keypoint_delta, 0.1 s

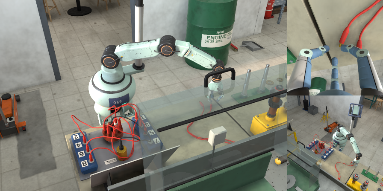R 438 1236 1575, 0 100 -1, -92 0 39, 37, tips 0 -26 147, 23 12 147, -24 12 147. Base. Camera 1280, -2 60 80, 100 3 0

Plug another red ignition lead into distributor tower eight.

R492466482505500500496500501t500500500i500500500m501501500 B500500500
